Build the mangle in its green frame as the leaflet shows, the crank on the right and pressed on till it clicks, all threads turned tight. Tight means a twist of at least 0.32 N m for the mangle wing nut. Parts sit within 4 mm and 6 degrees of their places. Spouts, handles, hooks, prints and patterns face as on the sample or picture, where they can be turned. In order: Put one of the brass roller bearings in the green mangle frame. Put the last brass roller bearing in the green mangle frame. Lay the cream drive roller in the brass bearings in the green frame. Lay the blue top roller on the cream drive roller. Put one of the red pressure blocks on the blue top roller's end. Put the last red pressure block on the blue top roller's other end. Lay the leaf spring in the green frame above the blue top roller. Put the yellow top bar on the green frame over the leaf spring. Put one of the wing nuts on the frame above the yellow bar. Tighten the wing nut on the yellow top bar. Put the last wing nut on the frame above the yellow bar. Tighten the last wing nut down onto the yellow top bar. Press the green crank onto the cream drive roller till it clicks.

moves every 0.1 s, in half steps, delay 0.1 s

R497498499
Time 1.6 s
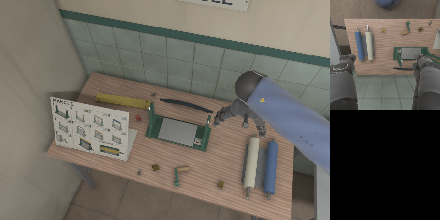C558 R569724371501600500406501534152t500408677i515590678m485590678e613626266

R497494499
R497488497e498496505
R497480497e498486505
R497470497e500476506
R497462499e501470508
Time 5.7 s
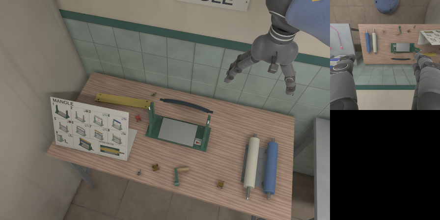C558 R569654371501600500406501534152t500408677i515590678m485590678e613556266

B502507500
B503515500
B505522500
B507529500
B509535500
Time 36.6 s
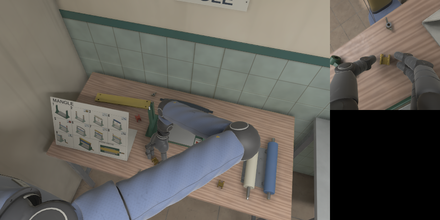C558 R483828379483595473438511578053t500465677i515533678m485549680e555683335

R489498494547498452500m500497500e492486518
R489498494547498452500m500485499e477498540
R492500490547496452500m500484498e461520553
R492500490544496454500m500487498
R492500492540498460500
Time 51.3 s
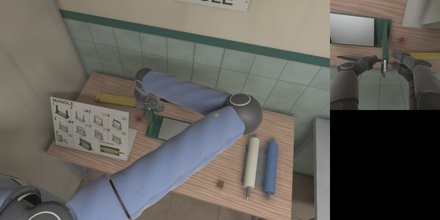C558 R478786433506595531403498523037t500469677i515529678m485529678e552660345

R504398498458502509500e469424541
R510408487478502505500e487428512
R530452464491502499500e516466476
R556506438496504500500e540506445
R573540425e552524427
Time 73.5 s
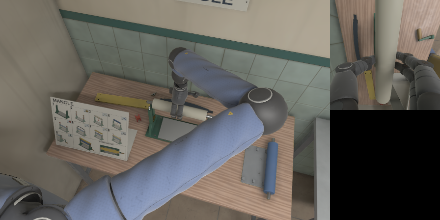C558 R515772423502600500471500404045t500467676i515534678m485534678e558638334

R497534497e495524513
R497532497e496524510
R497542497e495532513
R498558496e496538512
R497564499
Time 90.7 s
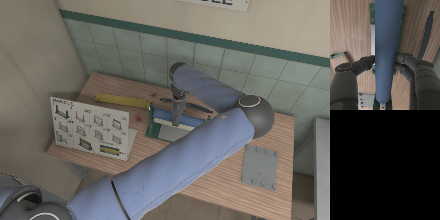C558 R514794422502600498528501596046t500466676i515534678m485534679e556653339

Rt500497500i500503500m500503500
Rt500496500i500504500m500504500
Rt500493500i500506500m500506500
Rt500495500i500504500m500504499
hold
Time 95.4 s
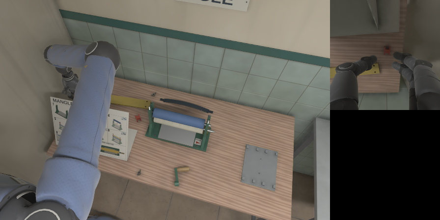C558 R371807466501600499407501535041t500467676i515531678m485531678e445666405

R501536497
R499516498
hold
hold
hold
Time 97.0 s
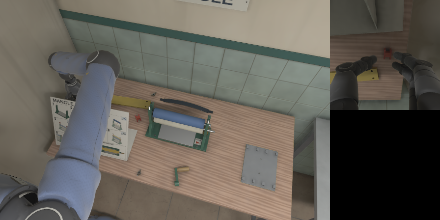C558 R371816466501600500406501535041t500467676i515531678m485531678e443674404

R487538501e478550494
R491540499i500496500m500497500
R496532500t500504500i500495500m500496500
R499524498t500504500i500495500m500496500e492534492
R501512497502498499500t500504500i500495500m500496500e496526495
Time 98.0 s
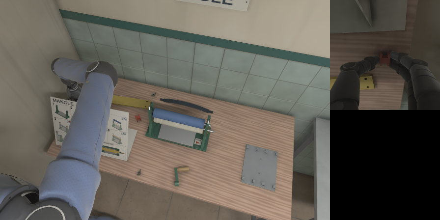C558 R369827467500600500406500534023t500476677i515521679m485523678e439685402

R499494498t500504498i500496498m500498499
R499476498t500509497i500494498m500497498
R499454498m500496498
R502436499500490500500
R507428495500476500500m500495499
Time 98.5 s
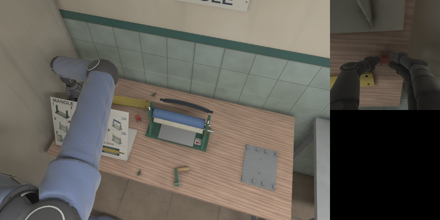C558 R369823467500600500406500534022t500477676i515521678m485522677e441683403

R533430486500456500500e542426507
R564436478500440500500
R584442472498432501500
R589444470498430501500
R591446469498430501500e574416491
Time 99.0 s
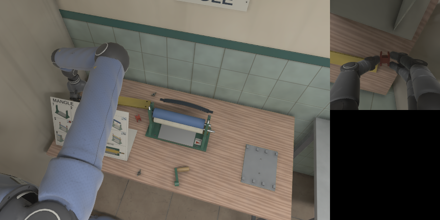C558 R381807463500600501400500493022t500477676i515521678m485522678e455663404

R592444471500432500500e566412486
R589444470500432500500
R587446469498430501500
R587446471497430499500e577450472
R588446472499430498500
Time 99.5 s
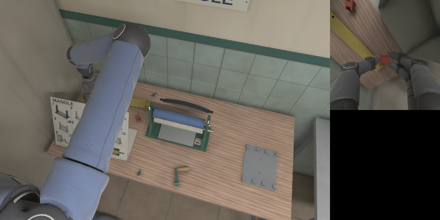C558 R404793456499600501424500435022t500477676i515521678m485522678e474640400

R588448472500432500500e575458467
R588446472500432500500e575458462
R587446471500432500500e580468458
R585446471499432498500e577466455
R586446471499432498500e576474454
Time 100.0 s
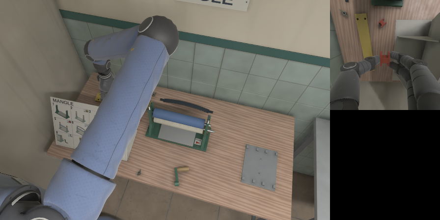C558 R429780449499600500476500403022t500477676i515521678m485522678e496628390

R584446472499430498500e575474450
R586446471499430498500e576480447
R586446473499430498500e572476444
R588448472499432498500e571482442
R586446471500432500500e568482440
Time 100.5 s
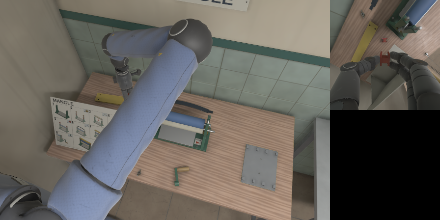C558 R450767442500600500532500405022t500477676i515521678m485522678e517619375

R586446471500432500500e570486434
R584450472499430498500e565492437
R571468477499434498500e545490451
R551492481499440498500e524494473
R526522489499452498500e515522494
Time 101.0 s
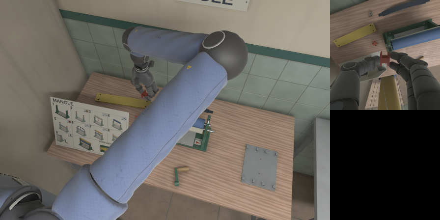C558 R475754435500600500585500447022t500477676i515521678m485522678e534615359

R507542497501464497500e515550505
R497546499502480499500e508550510
R497534499500490500500e502534510
R497514497
R497502497
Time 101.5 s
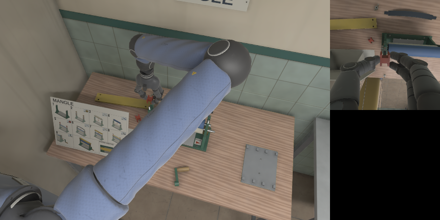C558 R479763434501600500596499473022t500477676i515521678m485522678e536622358

hold
hold
hold
hold
R496496500
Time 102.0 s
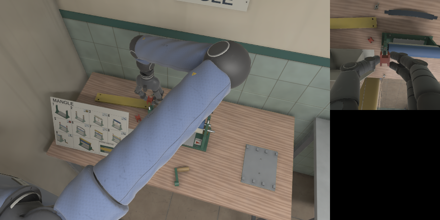C558 R479764434501600500596499473022t500477676i515521678m485522678e537622359

R496496500
R496496500
hold
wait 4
R497512497498504496500
R497526497495508493500
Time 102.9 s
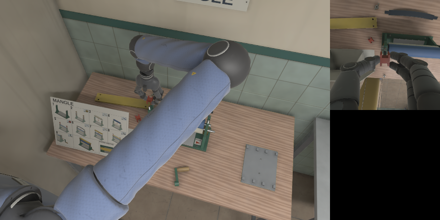C558 R478764434501600500596499473022t500477676i515521678m485522678e536622359

R497538497i500495499m500494498
R497540499
R499536498
R497528497
R497528497
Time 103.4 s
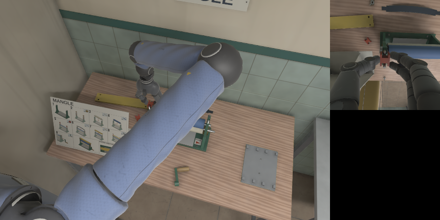C558 R479774434503600497595496470022t500477676i515521678m485522678e534628363

R496532500
R496532500
R495530498
R497516499
R497504499
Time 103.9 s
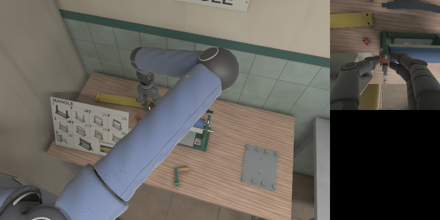C558 R478782434503600497595496470022t500477676i515521678m485522678e533634365

hold
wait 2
Rt500505499i500496499m500496499
Rt500502500i500499500m500499500
Rt500499500i500501500m500501500
Rt500498500i500502500m500502500
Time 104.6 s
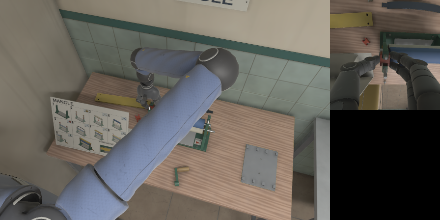C558 R478783434503600498595496470022t500477676i515521678m485522678e533635365

Rt500497500i500504500m500503500
Rt500496500i500505500m500504500
Ri500506500m500504500
Rt500497500m500503500
Rm500502500
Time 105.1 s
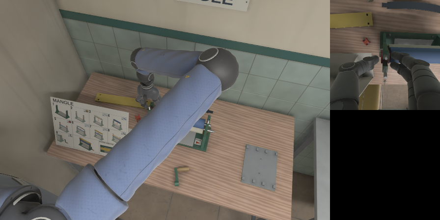C558 R478783434503600498595496470031t500472677i515526678m485526678e533635365

hold
hold
hold
R497478499
R497454499t500497500i500503500m500503500e501472493
R497424499500496500500e503450486
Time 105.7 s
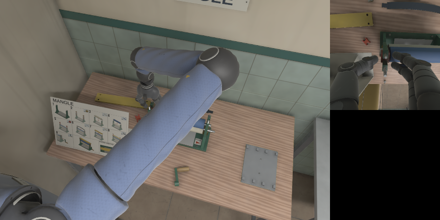C558 R478781434503600498595496470035t500470677i515529678m485528678e533634365

R493408499500488500500
R479420507500480500500
R464448517500476500500
R439490531500474500500
R424524540500474500500
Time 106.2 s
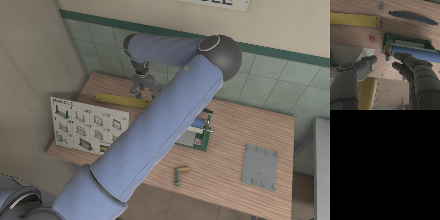C558 R475764435503600499598497482041t500468677i515531678m485531678e532622363

R424550540500474500500
R436560533501474502500e448538552
R456574520501474502500
R473586509501472502500
R486596503503472501500
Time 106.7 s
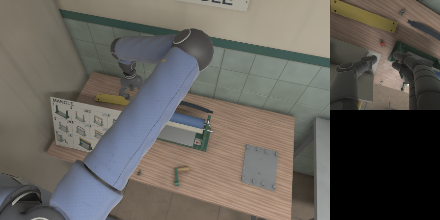C558 R458777445503600499600497506041t500468677i515531678m485531678e517629377

R496604500503474501500e505596511
R499602498503476501500e510602504
R501596497503476501500e500584506
R499582498503480501500e489558511
R497566497501484502500
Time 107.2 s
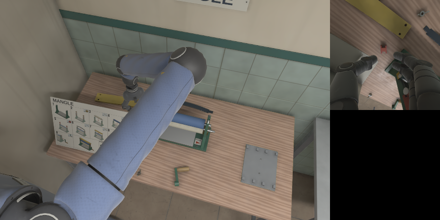C558 R457806445502600499595499532041t500468677i515531678m485531678e515650382

R497548497501488502500
R499532498502492499500
R499516498502496499500
hold
hold
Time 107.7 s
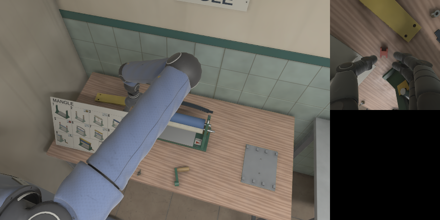C558 R457816445501600500592499539041t500468677i515531678m485531678e512657384

hold
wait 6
R494512500500498500500
R490530502i500499500
R491542499t500503499i500497499m500497499
R494542500501500502500t500503500i500496500m500496500
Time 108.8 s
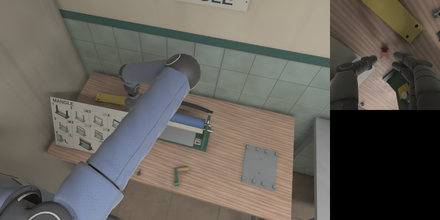C558 R456819445501600500592499540041t500468677i515531678m485531678e511660384

R495536498t500505500i500495500m500495500
R497524499i500495500m500496500
R499512498t500504500i500495500m500495500
Rt500504500i500495500m500495500
Rt500504500i500495500
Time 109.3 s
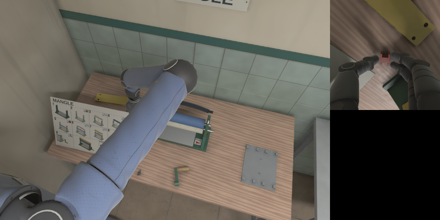C558 R455828446500600500592500540030t500473676i515525678m485525678e510666385

Rt500504500i500495500m500495500
Rt500499500i500499500m500495500
Rt500501500i500499500m500499500
R497494499t500505499i500497499m500498499
R497476499t500509497i500494498m500497498
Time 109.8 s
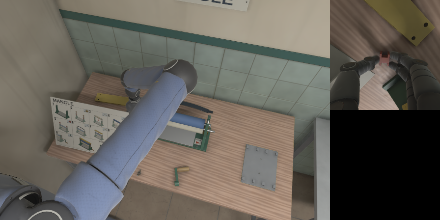C558 R456827446500600500592500540024t500474677i515521678m485521678e510666385

R497454499m500495498
R497432499t500508497i500493498m500494498
R497418499
R496400500
R497388499
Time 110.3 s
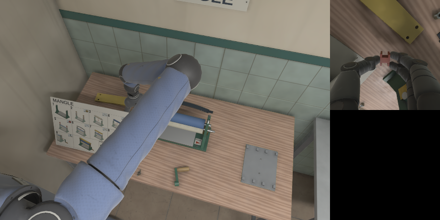C558 R455815446500600500592500540021t500477676i515521678m485521678e513657383

R497382499
R497382499
R502384499e512422482
R509392496497502499500
R518402492498504501500
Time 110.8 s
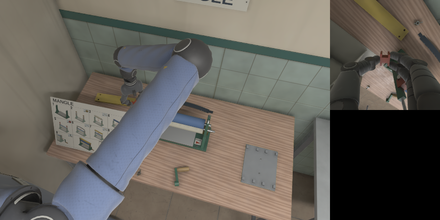C558 R456786445500600501592500540021t500477676i515521678m485521678e518637378

R530414488498506501500
R543424482500508500500
R553434481499512498500
R564446476497514499500
R573458472498516501500
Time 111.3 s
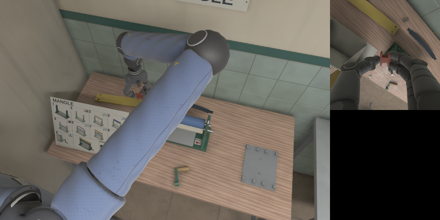C558 R464766442500600501594500535021t500477676i515521678m485521678e527622368

R586468467500518500500e554484441
R595478463500520500500e555492439
R601482463497522499500e557494433
R605486461498522501500e556502431
R605486461499522498500e563522427
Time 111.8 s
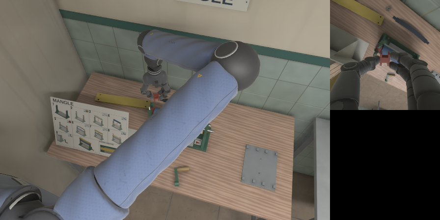C558 R489757434500600500599500517021t500477676i515521678m485521678e541618351

R607486460499522498500e566538423
R607486460499524498500
R605486461500524500500
R603486462499522498500
R605486461499522498500
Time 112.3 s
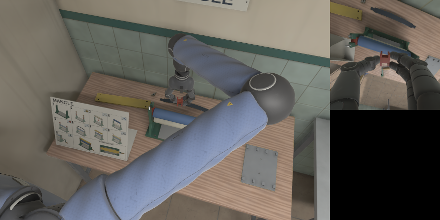C558 R518754424499600500600501496021t500477676i515521678m485521678e557622331

R605486461499522498500e529502438
R605486461499522498500
R590494467499520498500
R574508474499516498500
R543530484
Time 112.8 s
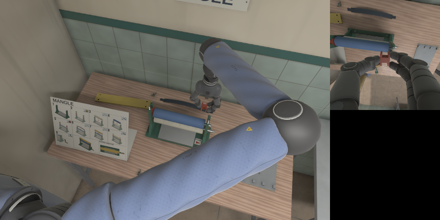C558 R546752414499600500597501477021t500477676i515521678m485521678e565624314

R515544494499504498500e512552497
R497544499
R497534497
R497516499
hold
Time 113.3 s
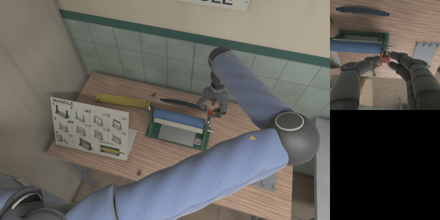C558 R552761412500600499596500472021t500477676i515521678m485521678e567632312

hold
hold
hold
hold
hold
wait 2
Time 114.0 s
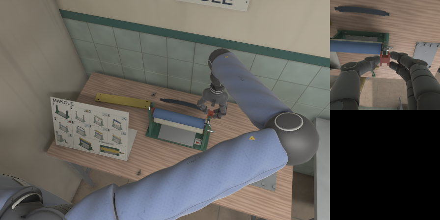C558 R552763412500600499596500472021t500477676i515521678m485521678e567633313

hold
hold
R497494497
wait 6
R494506496501500497500
R491516495502502495500
R491528495
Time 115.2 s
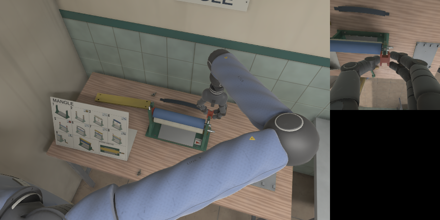C558 R552764412501600500596499472021t500477676i515521678m485521678e567633312

R494534496
R497536497
R497530499
R497524499
R497522497
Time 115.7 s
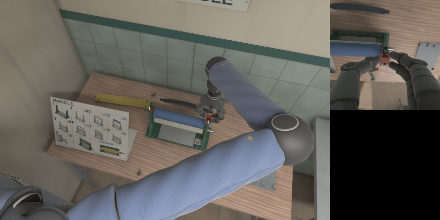C558 R551772412502600500596498472021t500477676i515521678m485521678e567637314

R497524499
R499526498
R499528498
R497524499
R497512497
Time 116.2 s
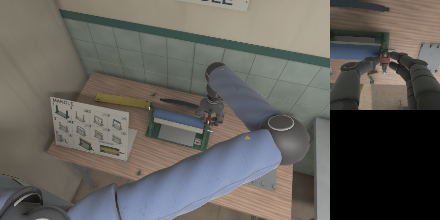C558 R551781412502600500596498472021t500477676i515521678m485521678e567641316

R497502497
hold
hold
Rt500503499i500496499m500496499
Rt500501500i500499500m500499500
Rt500498500i500502500m500502500
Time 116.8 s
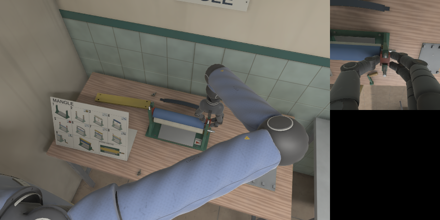C558 R551782411502600500596498472022t500477676i515521678m485521678e567643316

Rt500497500i500503500m500503500
Rt500496500i500504500m500504500
Ri500505500m500504500
hold
Rt500499500m500502500
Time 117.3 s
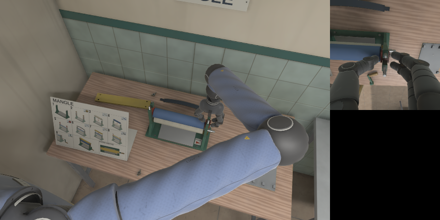C558 R551782411502600500596498472031t500472677i515526679m485526678e567642316

Rt500499500
Rm500501500
hold
hold
hold
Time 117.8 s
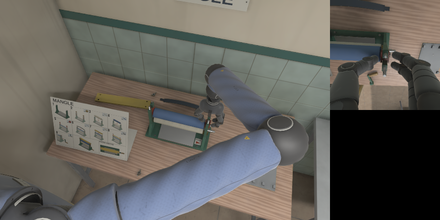C558 R551782411502600500596498472034t500471677i515528679m485528678e567643316

hold
hold
hold
hold
R497476499
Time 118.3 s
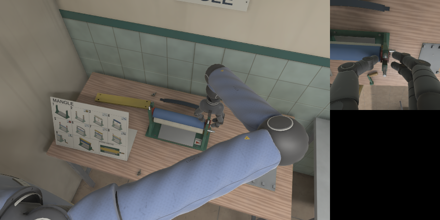C558 R551782411502600500596498472034t500471677i515528679m485528678e567643316

R497452499499502498500t500496500i500504500m500504500
R497422499500510500500e499464492
R494408502500520500500
R489424520498532501500
R481458543498542501500
